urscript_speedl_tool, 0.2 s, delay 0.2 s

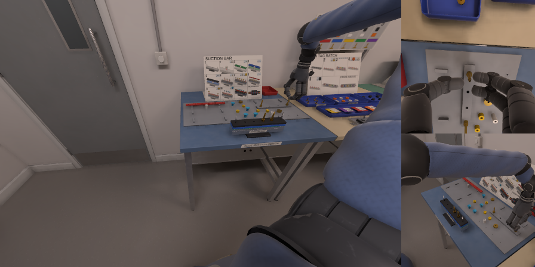R 567 365 815, 1 100 0, 10 0 -99, 15, tips 0 -19 159, 15 18 160, -15 18 160. Base. Camera 427, 0 63 78, 100 0 0

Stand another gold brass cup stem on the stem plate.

speedl(in_tool([-0.001, 0.002, 0.094, 0.00, 0.00, 0.00]), a=5)
rq_move(231)
set_thumb([0.000, 0.000, 0.000])
set_index([0.000, 0.000, 0.000])
set_middle([0.000, 0.000, 0.000])
set_base([0.000, 0.000, 0.00])
